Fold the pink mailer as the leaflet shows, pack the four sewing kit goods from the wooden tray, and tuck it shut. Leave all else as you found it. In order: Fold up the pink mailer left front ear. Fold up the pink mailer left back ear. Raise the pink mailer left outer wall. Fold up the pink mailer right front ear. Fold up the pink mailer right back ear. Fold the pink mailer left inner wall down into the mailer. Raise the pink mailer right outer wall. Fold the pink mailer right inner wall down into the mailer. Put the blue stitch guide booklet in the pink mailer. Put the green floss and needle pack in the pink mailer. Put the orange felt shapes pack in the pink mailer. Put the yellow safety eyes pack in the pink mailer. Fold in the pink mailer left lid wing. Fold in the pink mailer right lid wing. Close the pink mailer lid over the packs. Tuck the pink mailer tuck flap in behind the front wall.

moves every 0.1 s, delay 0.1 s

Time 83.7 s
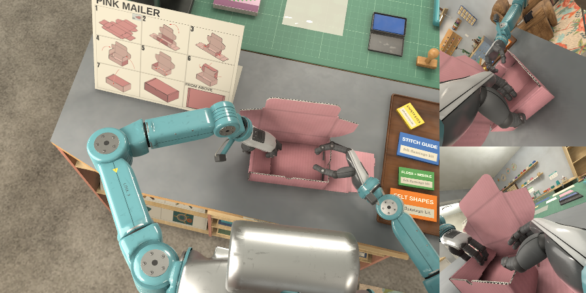C568 R570803362405523520517487598030t515525624i521570625m504570626e642796264 L529809369494599509401493510041t515480624i521425625m504423625e440756349

L498508501i500506500
L497509501500500499500t500496499i500505499m500503499
Rm498499499 L495510501499500495500t500495499i500505499m500503499
L496513501499500493500
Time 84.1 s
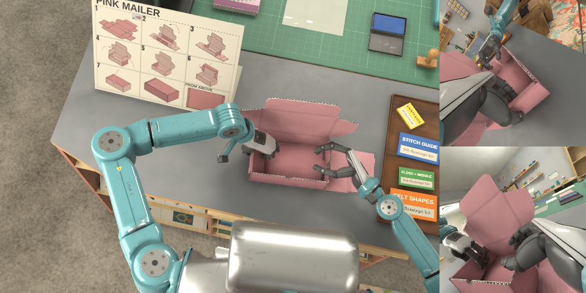C568 R570803362405523520517487598030t515524625i521570625m504570626e642796264 L528811369493599510401492509032t515476624i521431625m504428625e440756349

L498514501499500493500i500502500
L499510501t500498500i500502500m500502500
L500504501500500498500t500497500i500503500
Rt495497499m499499500 L500502501t500495499i500504499m500502500
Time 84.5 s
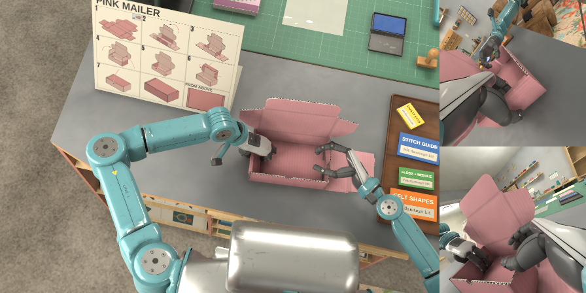C568 R570803362405523520517487598030t515524625i521570625m504569625e642796264 L528815369501600509400500509026t515473623i521432625m505431624e437760347

Lt500494499i500505499m500503500
Lt501493499i500506499
Lt501492498m500503499
Rt495496500m499500500 L499501501t501490498i500507499m500504499
L498501501t501489497i500508498
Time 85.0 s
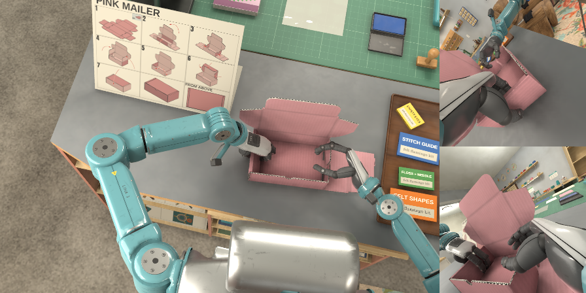C568 R570803362405523520517487598029t515525624i521570625m504569625e642796264 L528815369501600509400500509024t515472623i521433625m505432625e436760347

L497501501t501489497i500509498m500504499
L496500501t501488497i499511498m500505499
L495500501t501488497i499512497m500506498
L495500502t501487497m500507498
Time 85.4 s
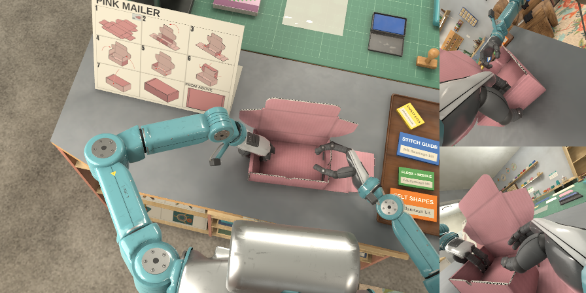C568 R571803362405523520517487598030t515524624i521570625m504569625e642796264 L527815369501600509400501510023t516469623i521432626m504431625e435760346

Rt495496501 L495500502t501487496i500514495
Li500515496m500508498
L497500502t501488495i499515495m500508497
Lt501486495i499516495m500509497
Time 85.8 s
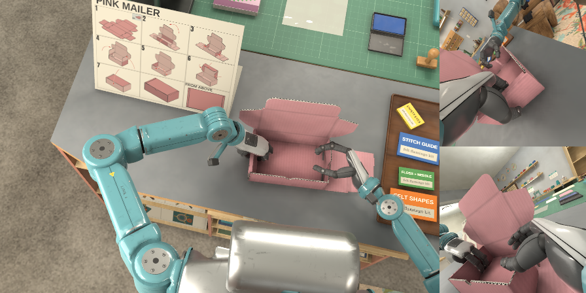C568 R571803362405523520517487598032t515523625i521570625m504569625e642796264 L526815369501600508400500510015t516465622i521436625m504435625e435760346

Rt495498499 Lt501486495
Rt495499499m498500499 Lt501486495i500514496m500507498
Lt501485495i499513496
Lt501485494i499511496m500504499
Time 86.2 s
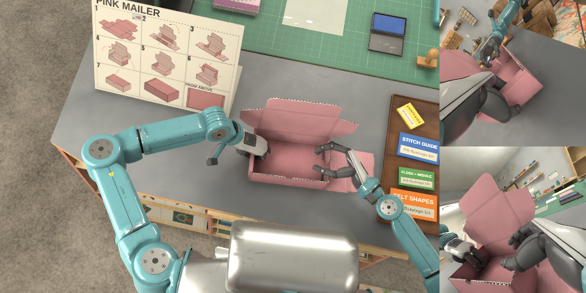C568 R570803362405523520517487598030t515524624i521570625m504569625e642796264 L525815369501600509400500509005t516462621i521442623m504441623e434760346

Rt495498500 Lt501483494i499512496
Rm499501501 Lt502482493i500513496m500505499
L501499501500500499500t502480492i500514495m500506498
L500498501500500497500t502479491i499516494m500508498
L499497501500500495500t502478491
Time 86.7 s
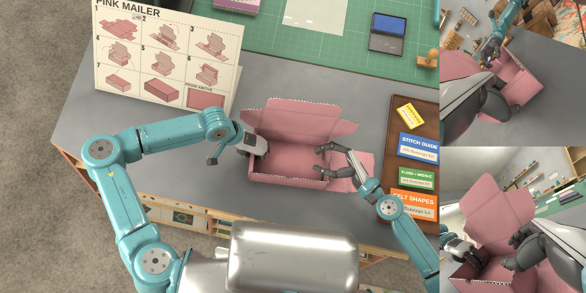C568 R570803362405523520517487598031t515524625i521570625m504570625e642796263 L525814369503600509400502509004t516461622i521443624m504442624e434760345

Rm499499500 L499497502499500494500i499516493
Rt495498499 L500498502499500495500m501508496
L500499502
hold
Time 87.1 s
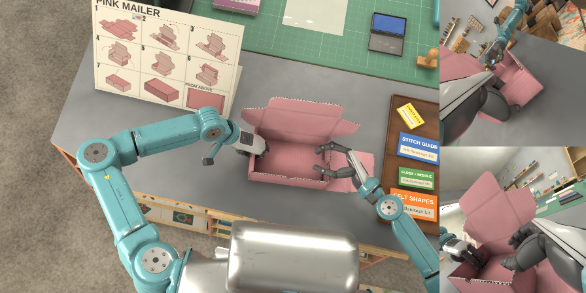C568 R570803362405523520517487598030t515525624i521570625m504570625e642796263 L525813369509599508401508510004t515461622i519443624m504442624e431761344

hold
hold
Rm498499500 L502503501501500504500t501489496i501509497m500505498
L503505501501500509500t500501500i500501500m500501500
Rt494497500 L504504501i500499500m500499500
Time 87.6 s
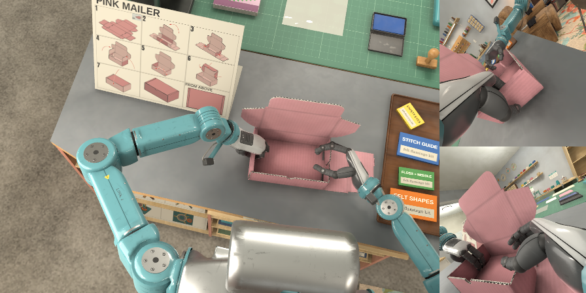C568 R570803362405523520517487598030t515525624i521570625m504570625e642796264 L525814369505599509401504510005t516462623i520443625m505442624e434760345

L503500500t500501500i499498500m500498500
L502488500t500500499i499497500m500497500
L502475501t500500499i499497500m500497500
L502469501t500500499i500498500e500482503
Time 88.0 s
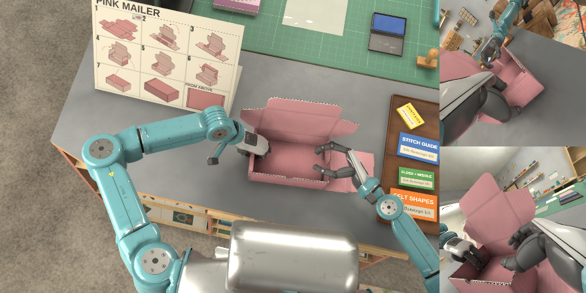C568 R570803362405523520517487598030t515524624i521570625m504569625e642796264 L526813369501600509400500509010t516465623i519441625m505440625e435760346

Rt494497501 L499469500
L490475500
L484482500
Rm499499500 L487491500t500502501i501499500m500499500
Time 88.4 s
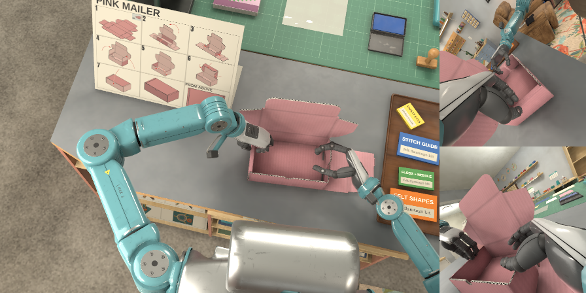C568 R570803362405523520517487598031t515523625i521570625m504569625e642796263 L525800369501600509400500510013t516466622i519439625m505438625e433753346

Rt495499499 Lt500503501i501498500
Rt495500499 Lt500504502m500498501
Li501498501
Rt495499499
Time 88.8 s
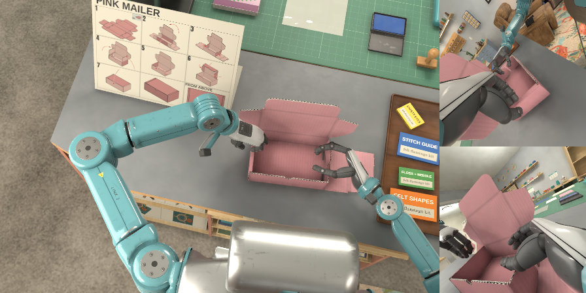C568 R570803362405523520517487598030t515524625i521570625m504569625e642796263 L521798369501600509400500510019t515470624i520437625m505436625e430752345

Rm499500500 L500503501t500501500
L500507500
Rt494498499 L500510500
L500511500
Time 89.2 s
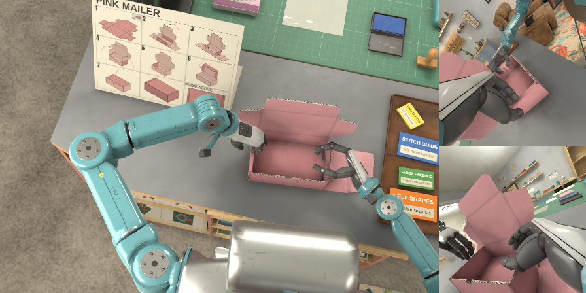C568 R570803362405523520517487598029t515525624i521570625m504569625e642796263 L521799369501600509400500510020t515470624i521436625m505436625e430753344

Rt494497500 L499513500i500499500
Rt494496500 L498517501
Rt494495500 L497518501i500496501
Rm498500499 L497517501499500503500
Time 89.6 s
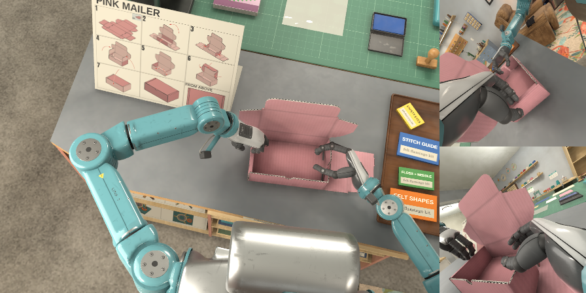C568 R570803362405523520517487598029t515526624i521570625m504569625e642796263 L522800368503599509400503510018t515471624i521439624m505436625e430754344

R496508500 L496516501i501494502
R492506500 Li501493503m499499500
R492499500t495495500m499499500
R495487500e515481509 Li501492503
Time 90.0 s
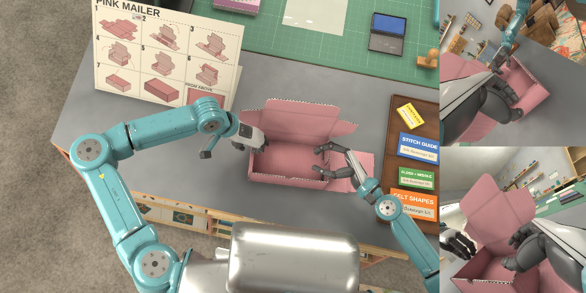C568 R569803361405524520517487598031t513523624i521570625m503570625e643795265 L522800368504600509400503510019t515471624i521439624m504436625e430754344

R498481501e516477509
R500487502t503504500i500498499m501501500e509486505 Li501491504
Rt505509499i500495499m501500500e502497501 Li501490504
Rt504502500i500499500 Li501490504m501500500
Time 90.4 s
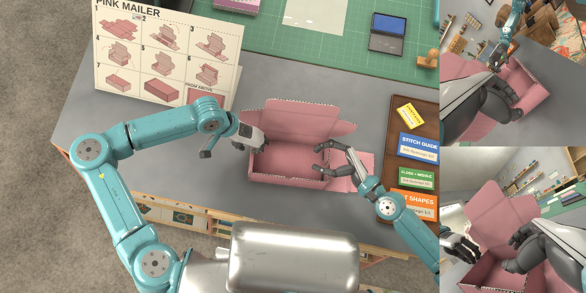C568 R568798361404522519517488598031t512522624i521568625m503569625e647788267 L522800368504600509400503510019t515471624i521439624m504435625e430754344

R500500502t502503500i500498500m500498500 Li501489503
Rt501498501i500503501m500500501 Li501488503
L497519500
L497520500i501487502
hold
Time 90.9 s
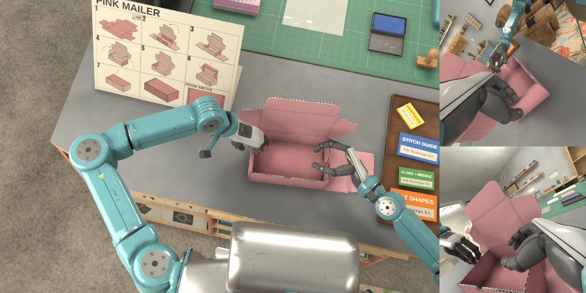C568 R568798361404522519517488598029t515525624i521569626m504569626e647788267 L522800368504600509400503509019t515471624i521439625m505435625e430754344

L497520500i501486503
Li501485503
hold
Li501484503
R505499501500498496500t500495500i500505500m500505500 L497516500t500506500i500477503m500494500
R513495499501496489500t500490500i500510500m500510500 L497511500t500512500i500469501m500489500
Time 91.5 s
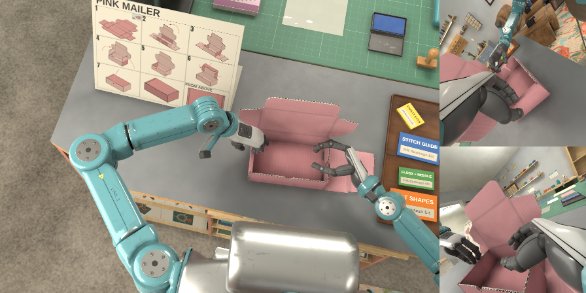C568 R568798361404523519517488598030t515524625i521569626m504569626e647788267 L522800368504600509401503510020t515471624i521438624m505435625e430754344

R520491497501494484500t500485500i500515500m500515500 L498505500t500514500i500464500m500487500
R522490496501493482500t500483500i500517500m500517500 L501499500i501464499
R522490495501493482500t500482500i500518500m500518500 L503487501501499501500i500499499m500495500
R521491494502493483500t501485500i500517499m500518499 L503482499i500515501
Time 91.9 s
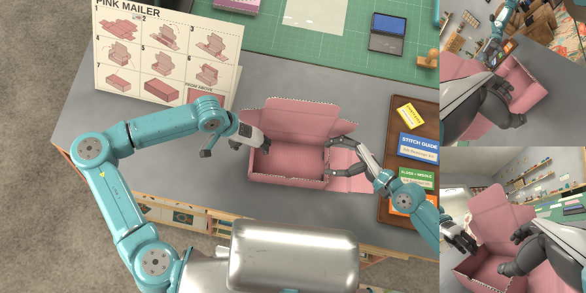C568 R577795360411543512505484599064t515508625i521587626m504587626e653780267 L521799369501600508400500510058t515484624i521402624m504422625e430754344

R520492495502492483500t500483498i500515498m500517499 L514485498503497500500i500517501
R520494497502491483500 L533492497505494499500i500510500e521491512
R519495498502490484500i500505499 L546500495507492498500
R518497498503490485500 L549505494508491498500
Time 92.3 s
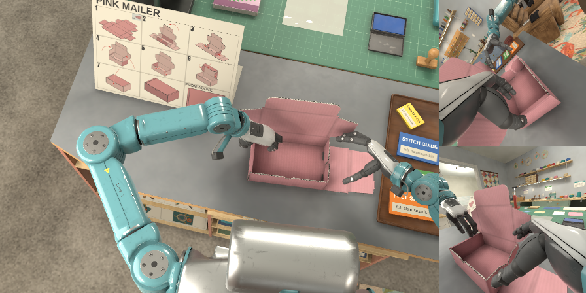C568 R586793357423564504489481598096t515489623i521605624m504606625e656772267 L530794368501599513400501503051t515486624i521420625m504421625e435751347

R516499498503489486500 L538518495506493498500
R516500499503487487500 L520536497
R514501500503486487500 L505538499501499499500
R513502501504485488500 L500522500
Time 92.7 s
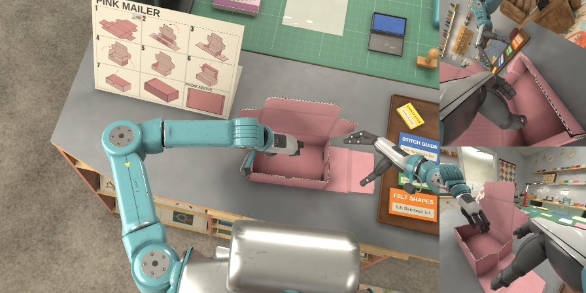C568 R593793356438578495469481593096t515488623i521606624m504607625e656770269 L543804366501598520400502496050t515486624i521420625m504420625e447754352

R513503501504485488500 L500506500501500500500
R513504501503485489500
R513504501503486489500
R513504501503486489500
